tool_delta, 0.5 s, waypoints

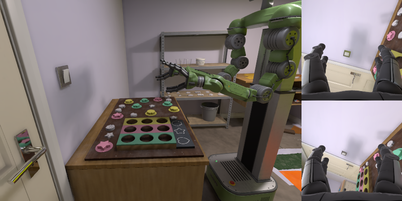R 67 163 1184, -94 -12 -32, -24 91 35, 126, tips 18 -74 147, 18 74 147, -18 74 147, -18 -74 147. L 103 161 846, -98 -13 16, -9 97 21, 126, tips 18 74 147, 18 -74 147, -18 -74 147, -18 74 147. Base. Camera 456, -1 33 95, 100 3 0

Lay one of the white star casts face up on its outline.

R492507499497495497500t500500500i500500500m500500500r500500500 L500500500
